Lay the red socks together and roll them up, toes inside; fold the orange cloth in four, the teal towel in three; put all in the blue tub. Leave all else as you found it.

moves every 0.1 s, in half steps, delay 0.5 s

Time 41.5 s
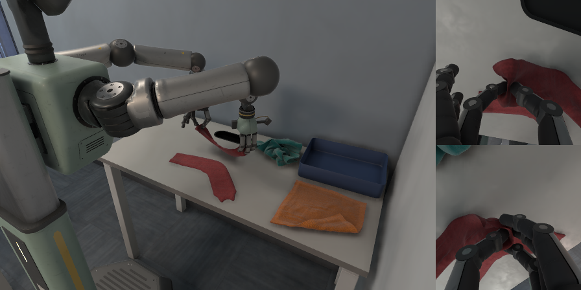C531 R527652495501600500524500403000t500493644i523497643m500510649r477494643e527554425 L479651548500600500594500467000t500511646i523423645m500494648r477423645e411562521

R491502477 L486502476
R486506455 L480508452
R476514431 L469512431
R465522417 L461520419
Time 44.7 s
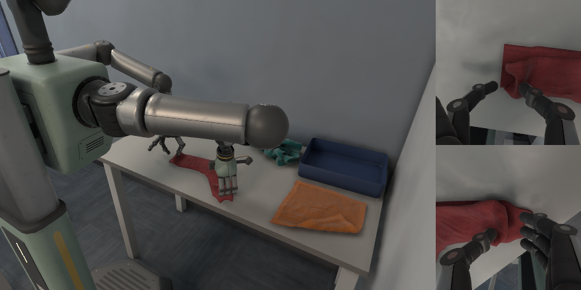C531 R507665455499600507524507403034t500473645i523525646m500525646r477525647e526568384 L447664519502600499594498467030t500525645i523397629m500477646r477397629e384565544

R498498499498500499500
hold
R497498500
hold
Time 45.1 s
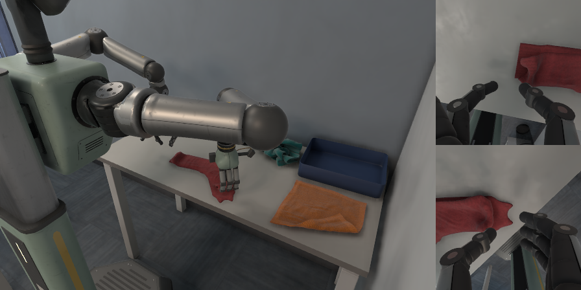C531 R508658450500600501524501403034t500473645i523525646m500525646r477525647e526566382 L442657521500600500595500467030t500525645i523397629m500477646r477397629e379555546

hold
L501498498
hold
hold
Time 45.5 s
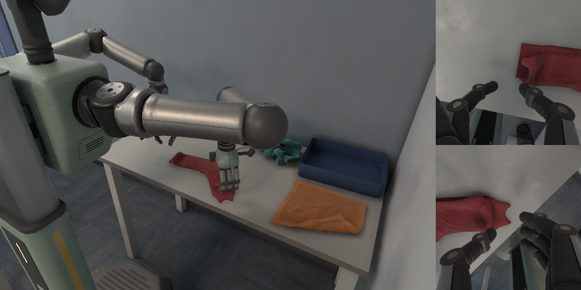C531 R508658450501600500524500403034t500473645i523525646m500525646r477525647e526566383 L442657521500600500595500467030t500525645i523397629m500477646r477397629e379555546

hold
R496504505t500496500i500504500m500504500r500504500 L478496511500494500500t500504500m500496500
R497512510503500500500t500493500i500508500m500507500r500507500 L456492526500486500500t500506500m500494500
R496520515504502501500t500490500i500510500m500510500r500510500 L433488541500476500500
R495526519504502501500t500489500i500511500m500511500r500511500 L418486549500470500500
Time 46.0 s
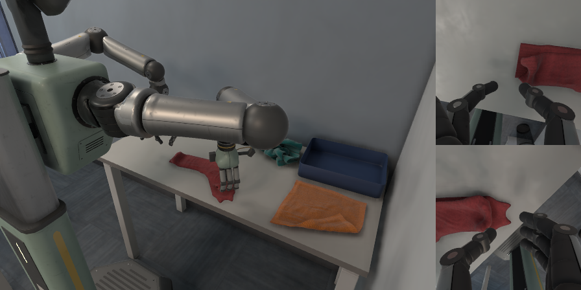C531 R508658450501600500524500403034t500473645i523525646m500525646r477525647e526566383 L443657521500600500594500467030t500525645i523397629m500477646r477397629e380555545

R495530522506502502500t500488500i500512500m500512500r500512500 L411486551500470500500
R497532523507502501500 L411486551500470500500e405486521
R498528519506502499500t500494500 L411484551500468500500e413468509
R497524513504502501500 L410482553500466500500e409468503
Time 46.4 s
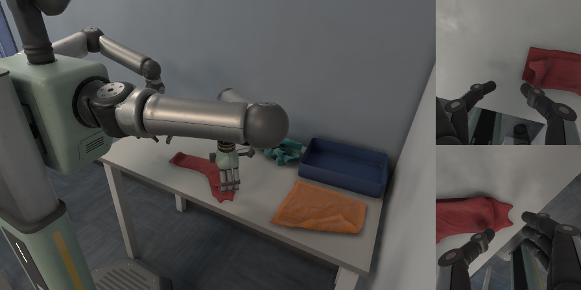C531 R508661452500600501523501403045t500468645i523531647m500531647r477531647e526567384 L434655526500600500597500477039t500529645i523397629m500472647r477397629e371555549

R496520507 L411484551500468500500
R498516506503500500500 L410486553499468502500
R496516505 L409486555499468502500
R496518502 L409484555500468500500
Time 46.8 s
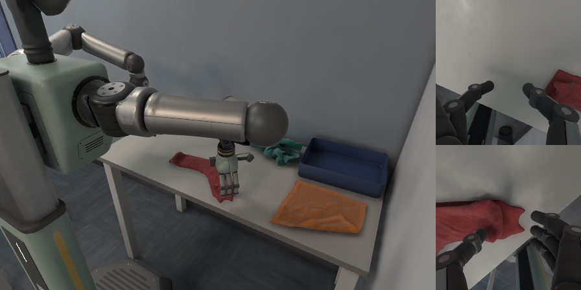C531 R507668457499600506522506403067t500457645i523542647m500542647r477542647e527568388 L413652539500600500600500504042t500531645i523397629m500471647r477397629e350551553

R498516499 L413484550502470501500e416502483
R498512499 L418486549502470501500e426502480
R500506500 L434488539500476500500e443502482
L450492529500482500500
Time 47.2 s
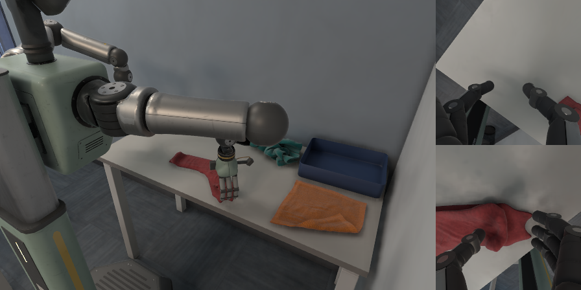C531 R507673459499600507521507403069t500456645i523543647m500542646r477542647e528569390 L394649550500600500596500528042t500531645i523397629m500471647r477397629e328549553

L475494515502490501500
hold
L498498499
hold
